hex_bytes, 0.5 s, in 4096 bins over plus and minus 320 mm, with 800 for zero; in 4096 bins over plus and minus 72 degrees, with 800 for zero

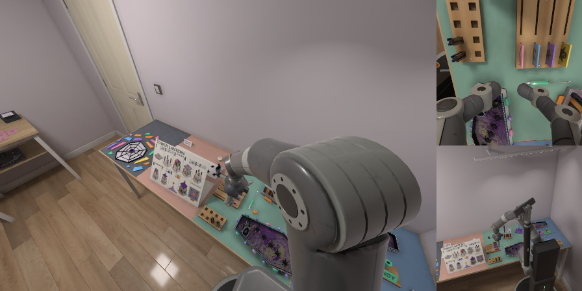R 83 697 383, 4 100 5, 59 -6 80, 24, tips 0 -25 176, 30 124 157, 0 23 178, -30 124 157. Base. Head 33 42. Camera 868, 0 66 75, 100 0 0

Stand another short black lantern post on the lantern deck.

94355590D8078137A3D75800800800800800800800800800800800800800800800800800
